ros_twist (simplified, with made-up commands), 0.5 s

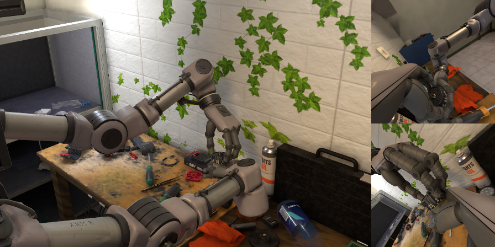R 621 177 853, -46 87 -15, 88 44 -15, 3, tips 28 65 99, 26 108 122, 5 57 121, -11 54 122, -40 102 103. L 654 144 907, -13 -14 -98, -20 97 -12, 48, tips 14 -14 125, 23 -77 125, 5 -78 125, -12 -43 56, -28 -40 51. Base. Camera 97 -654 1462, 44 79 -43, 86 -50 -3

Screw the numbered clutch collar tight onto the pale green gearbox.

right_twist: {linear: {x: 0.000, y: 0.000, z: 0.000}, angular: {x: 0.00, y: 0.00, z: 0.00}}
right_gripper: {position: 0.000}
right_thumb: {thumb_x: 0.000, thumb_y: 0.000, thumb_z: 0.000}
right_index: {index_x: 0.000, index_y: 0.000, index_z: 0.000}
right_middle: {middle_x: 0.000, middle_y: 0.000, middle_z: 0.000}
right_ring: {ring_x: 0.000, ring_y: 0.000, ring_z: 0.000}
right_little: {little_x: 0.000, little_y: 0.000, little_z: 0.000}
left_twist: {linear: {x: 0.002, y: -0.002, z: 0.000}, angular: {x: 0.20, y: 0.22, z: 1.49}}
left_gripper: {position: 0.063}
left_thumb: {thumb_x: 0.001, thumb_y: 0.017, thumb_z: -0.001}
left_index: {index_x: 0.002, index_y: -0.018, index_z: 0.000}
left_middle: {middle_x: 0.000, middle_y: -0.017, middle_z: 0.000}
left_ring: {ring_x: 0.000, ring_y: 0.002, ring_z: 0.011}
left_little: {little_x: 0.001, little_y: 0.003, little_z: 0.012}
cmd_vel: {linear: {x: 0.000, y: 0.000}, angular: {z: 0.000}}
